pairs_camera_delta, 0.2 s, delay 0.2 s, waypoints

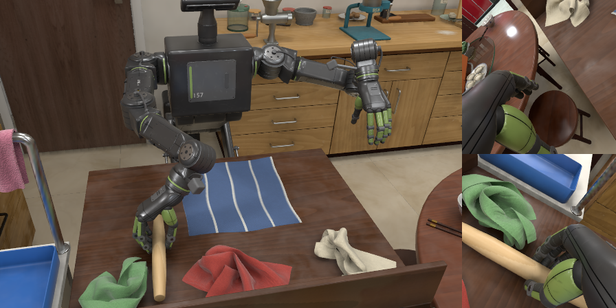R -164 206 939, 4 94 33, -97 11 -20, 24, tips 16 26 124, 20 66 125, 4 65 125, -13 64 122, -28 63 109. L 378 -68 1188, -2 84 54, -20 -54 82, 96, tips 15 12 123, 21 -106 124, 4 -106 125, -13 -107 122, -28 -104 102. Base. Camera 1496, 1 -84 -54

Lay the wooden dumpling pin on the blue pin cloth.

R: position x=+1 y=-39 z=-13 rotation rx=-0.2 ry=-0.6 rz=-0.4 grip=-15 thumb thumb_x=+0 thumb_y=+20 thumb_z=-6 index index_x=+0 index_y=-12 index_z=-3 middle middle_x=+0 middle_y=-4 middle_z=-2 ring ring_x=+1 ring_y=-3 ring_z=+0 little little_x=+0 little_y=+0 little_z=+0 | L: position x=+0 y=+0 z=+0 rotation rx=-0.1 ry=+0.0 rz=-0.1 | base forward=+0 left=+0 turn_left=+0.0
